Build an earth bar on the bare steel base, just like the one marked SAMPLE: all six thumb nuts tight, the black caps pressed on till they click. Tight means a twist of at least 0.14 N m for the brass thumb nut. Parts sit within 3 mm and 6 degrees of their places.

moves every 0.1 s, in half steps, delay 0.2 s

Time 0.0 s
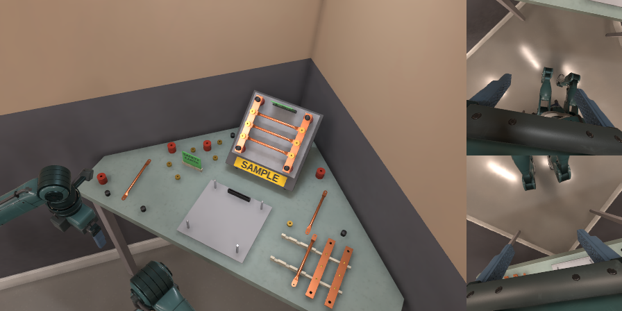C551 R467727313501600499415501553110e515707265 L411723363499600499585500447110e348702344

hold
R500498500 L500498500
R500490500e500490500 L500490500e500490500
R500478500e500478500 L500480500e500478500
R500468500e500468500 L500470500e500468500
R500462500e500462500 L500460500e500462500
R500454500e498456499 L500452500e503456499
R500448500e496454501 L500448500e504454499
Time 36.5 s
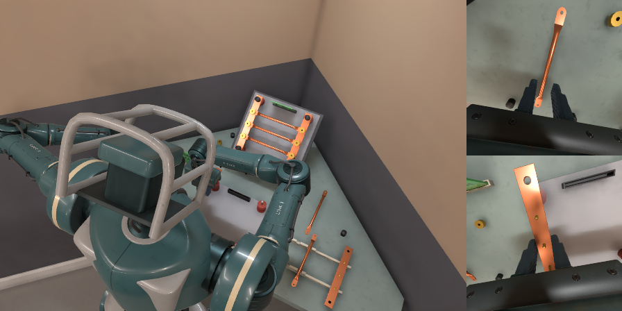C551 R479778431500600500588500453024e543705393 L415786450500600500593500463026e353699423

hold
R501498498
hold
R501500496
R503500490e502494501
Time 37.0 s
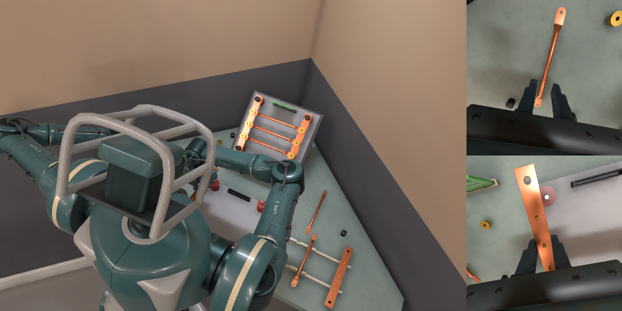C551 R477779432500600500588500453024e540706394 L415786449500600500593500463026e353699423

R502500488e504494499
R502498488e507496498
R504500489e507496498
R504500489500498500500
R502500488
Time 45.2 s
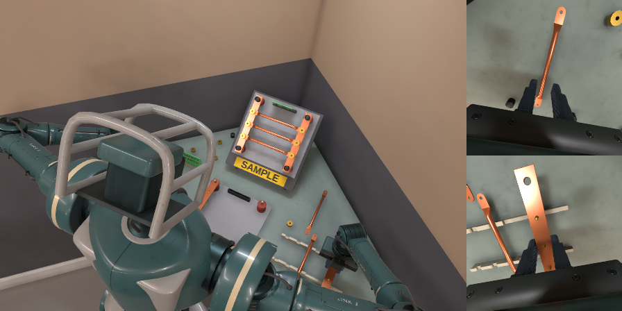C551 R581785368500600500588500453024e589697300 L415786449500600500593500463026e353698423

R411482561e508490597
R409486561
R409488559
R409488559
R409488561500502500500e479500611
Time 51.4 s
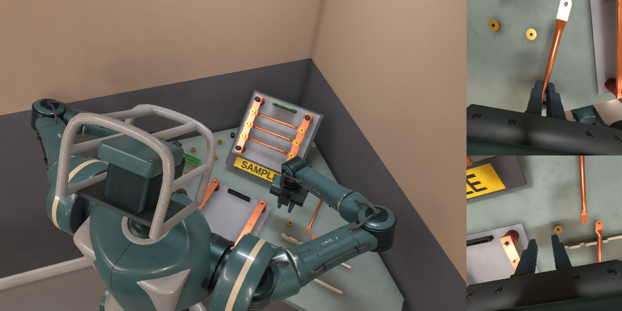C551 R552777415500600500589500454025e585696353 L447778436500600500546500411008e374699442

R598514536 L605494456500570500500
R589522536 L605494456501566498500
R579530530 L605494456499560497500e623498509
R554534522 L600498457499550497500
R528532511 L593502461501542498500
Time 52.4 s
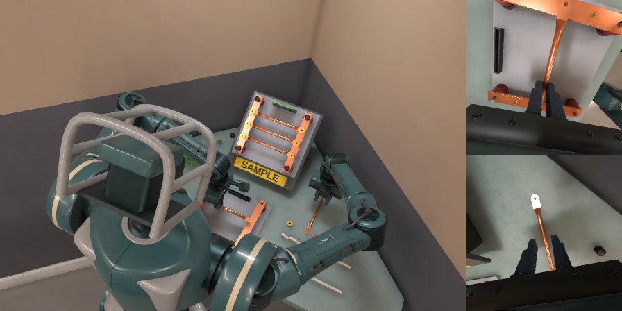C551 R583786427500600500589500454025e583703357 L494778416499600500453499412008e430701450

hold
hold
hold
L500508500498500499500
L500516500
L500520500
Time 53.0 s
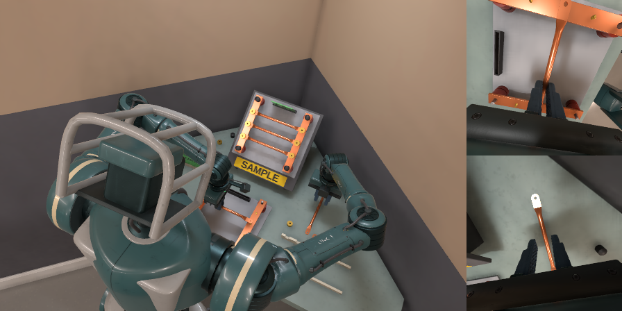C551 R582786427500600500588500453025e583703357 L494778416500600500453500412008e431701450

L500518500501500498500
L500516500
L500514500
L500508500
hold
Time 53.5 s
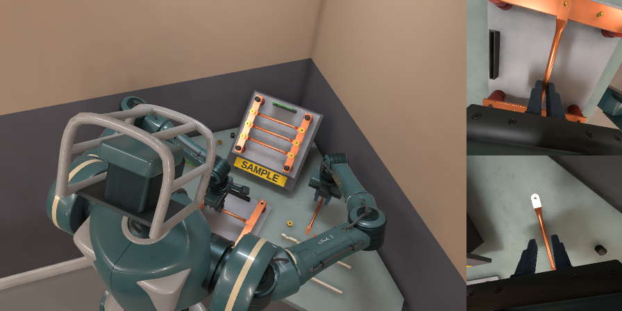C551 R582786427500600500588500453025e583703357 L494783416501600499453500412008e431704450

hold
R500520500500498500500 L500502500500500500515
R500538500
R500542500
R502534501501500498474
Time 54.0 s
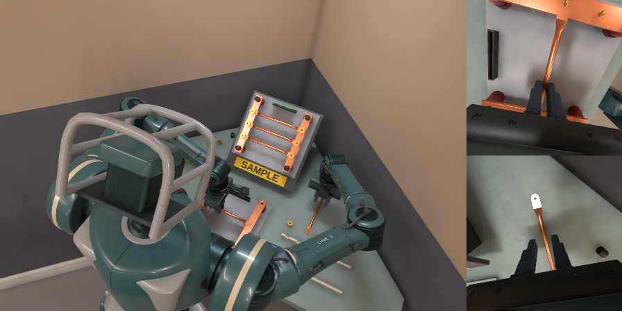C551 R582789427500600500589500454025e583703358 L494784416501600499453500412014e431705450

R500520500
R500508500500500500500
R500500500
hold
hold
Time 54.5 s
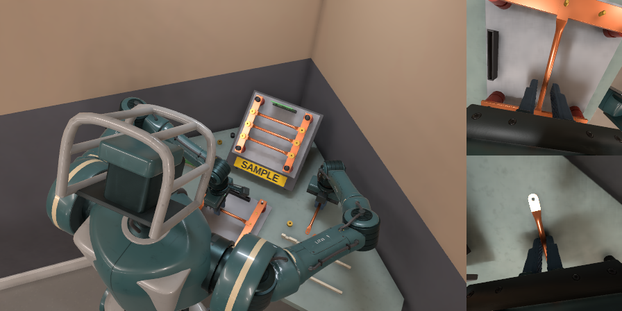C551 R583795427500600500589500454009e581707359 L494784416501600499453500412023e431705450

R500496500 L499496502
R500478500500496500500 L498478506500496500500
R497454497500490500500 L497462516500488500514
R480432489500480500500 L489462547499476497500e461472510
R461422479500470500500 L479474577497466497500e439478512
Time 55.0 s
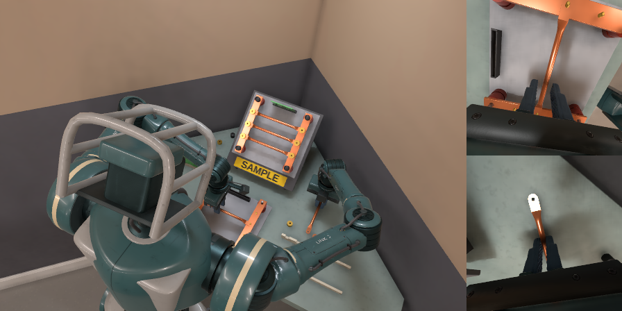C551 R582792427500600500590500456008e582707358 L494781417501600499455500411023e430704450

R436432464500462500500 L472488598497454495500e432486509
R418454454499456502500e514464469 L473500603500448494500e437496505
R407476449497450501500 L478506606500440494500
R403490449498446499500 L484508608500436494500
R399498456498442499500 L487510609500432494500
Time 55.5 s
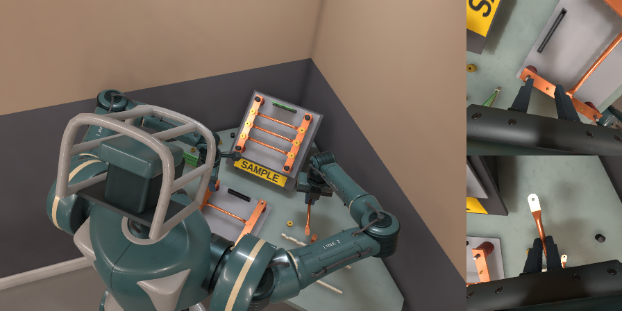C551 R568776419500600501599500487008e587696350 L488777439506600499492500400037e416700452

R395500468499440502500 L494510609502430492500
R392500484499438502500 L502510610504430493500
R391500498500438500500 L511510609504434493500e521508501
R394498516500440500500e460498577 L517510609504438495500e536504499
R398498530500444500500e451498581 L520510607506444496500
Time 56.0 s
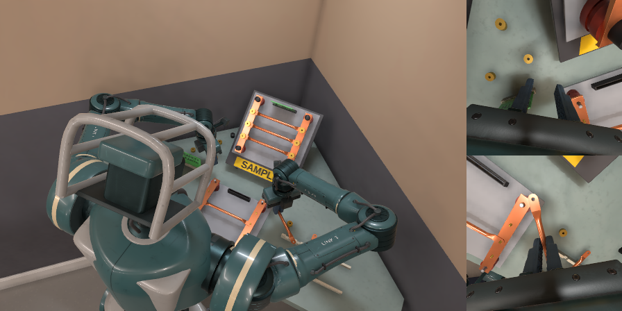C551 R540775410500600500591499541008e585695353 L487779469510599506554499416037e410703452

R398498540499450502500e439500585 L521512602506452496500
R400502547499454502500e433508581 L521518591505460497500
R408504550500460500500 L516520566504472499500
R418510545500466500500 L510520541503484499500
R438512535502474501500 L506514519503492499500
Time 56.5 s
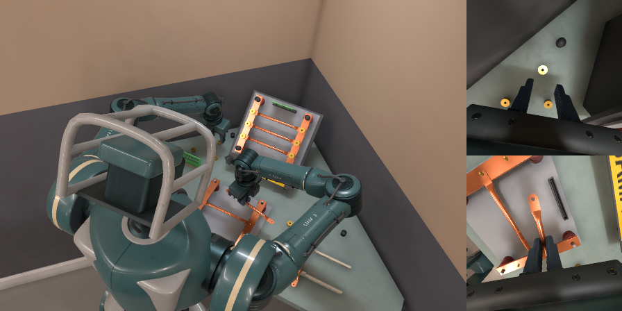C551 R512775420500600500561500579008e571695375 L492783496509599513586500448037e424707451

R462516521502484501500
R482512509502492501500
R495504503
hold
hold
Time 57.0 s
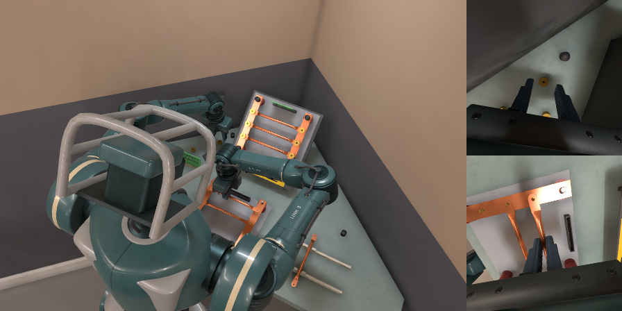C551 R500778426500600500547500588008e559699385 L493786499508598515588500453037e430709450

R500510500
R497518501
R497520501499500497500
R500518500
R500516500
R500516500
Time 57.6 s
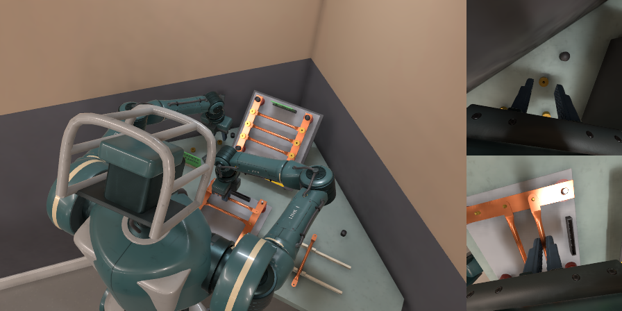C551 R500782427501600500547500588008e558700386 L493786499508598515588500453037e430709450

hold
hold
hold
R500502500500500500515
hold
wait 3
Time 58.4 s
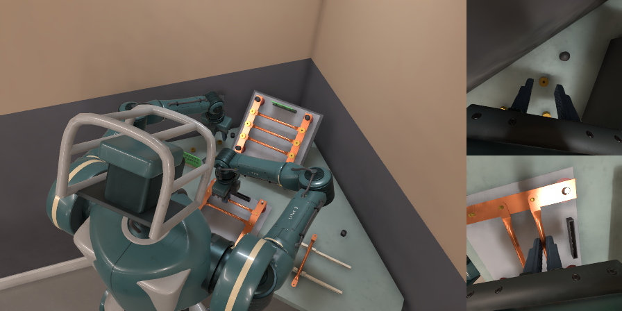C551 R500784427501600500547499588008e557702386 L493785499508598515588500453037e430709450

hold
hold
hold
R503490497500502500500
R508474494500506500500
R526464483500516500503
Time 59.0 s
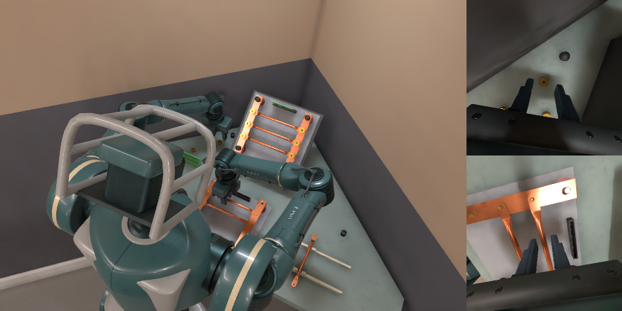C551 R500784427501600500547500588023e557702386 L493786499508598515588500453037e430709450

R552468464499530502500
R573480450499540502500
R584490443500548500500
R584496441500556500500
R584500443500562500500e562492421
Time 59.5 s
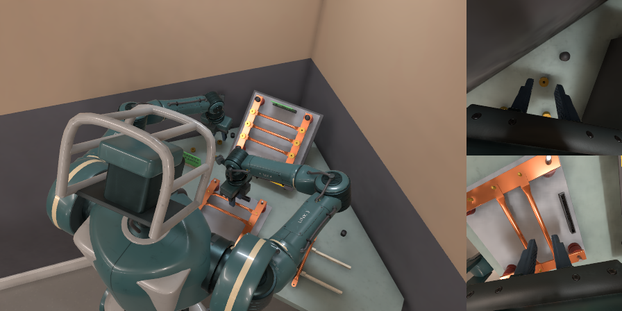C551 R510777420500600500564500577026e568697378 L493786499509598515588500453037e430709450

R584504443497568501500e556490417
R586506442497572501500
R586506442498572499500
R584508441500568500500
R584510441500564500500
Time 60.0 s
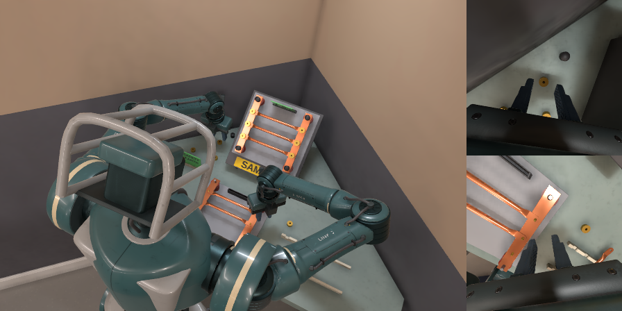C551 R533777404500600500596500528026e585695355 L493786499509598515588500453037e430709450

R584510441498560499500
R583512445498554499500e515496408
R578514448500544500500
R564514458500534500500
R543518470500522500500
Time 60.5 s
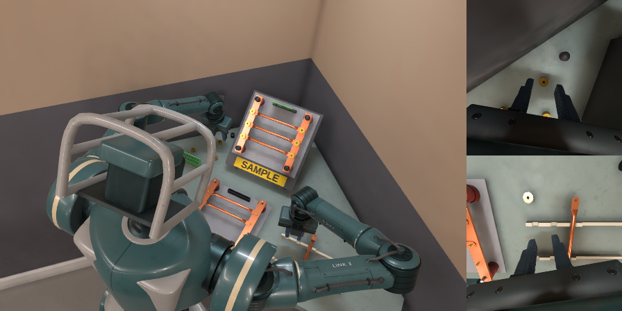C551 R556780388500600500596500470026e592696328 L493786499508598515588500453037e430709450

R524514485498512499500
hold
hold
R500500500
hold
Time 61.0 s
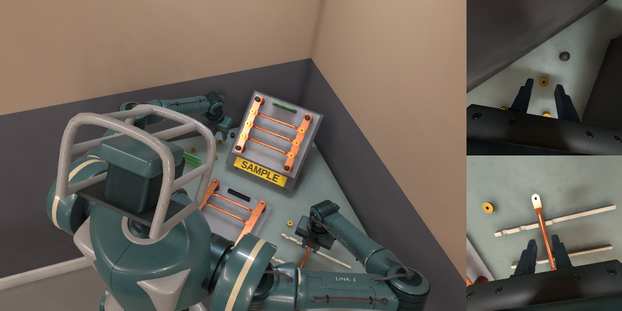C551 R566783382499600500588500453026e592697317 L493786499508598515588500453037e430709450

R500508500
R500520500
R501530498503500499500
R501534498
R501532498
R499526502
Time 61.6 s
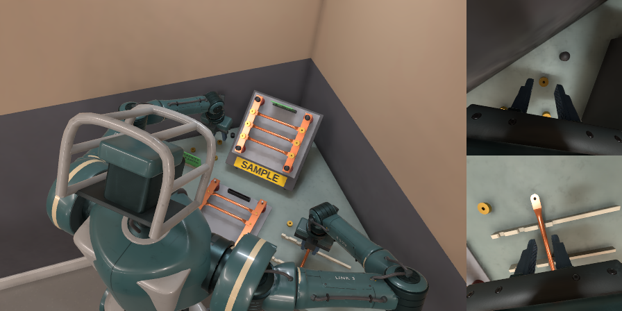C551 R566787381500600500588500453026e592698318 L493786499508598515588500453037e430709450

R499518502500500500473
R500508500
hold
hold
hold
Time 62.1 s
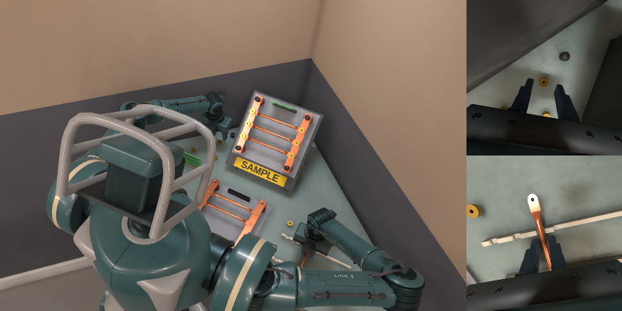C551 R566793381500600500588500453012e592701320 L493786499508598515588500453037e430709450

hold
R497488501500496500500
R496468501500492500500
R479452508500484500500
R451446515500472500500e501480523
